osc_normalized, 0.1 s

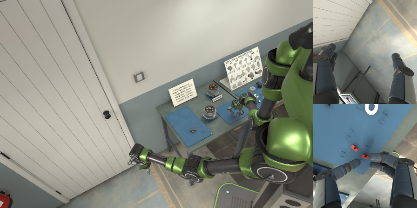R 242 -562 870, 0 -1 -100, -100 10 0, 18, tips 0 -18 130, 12 17 131, -12 17 131. L 727 220 1018, 48 0 -88, -88 0 -48, 126, tips 0 75 145, 12 -74 147, -12 -74 147. Base. Camera 211 614 2184, 40 -58 -71, -89 -43 -15

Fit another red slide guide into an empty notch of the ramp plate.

[0.000, -0.001, -0.022, 0.000, 0.000, 0.000, 0.71, 0.000, -0.006, 0.000, 0.000, 0.000, 0.000, 0.000, 0.006, 0.000, 0.000, 0.000, 0.000, 0.000, 0.000, 0.000, -1.00, 0.000, 0.000, 0.000, 0.000, 0.000, 0.000, 0.000, 0.000, 0.000, 0.000, 0.000, 0.000]
